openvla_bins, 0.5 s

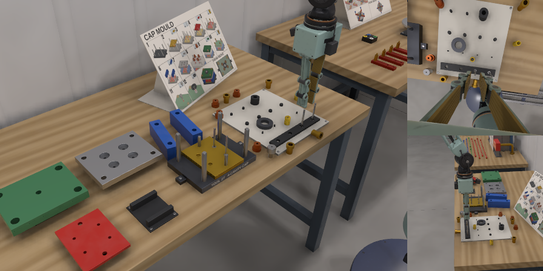R 326 -120 1273, 0 80 59, 75 -39 54, 26. Camera 780, 0 -80 -60

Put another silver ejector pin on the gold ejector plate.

128 152 146 128 128 128 38
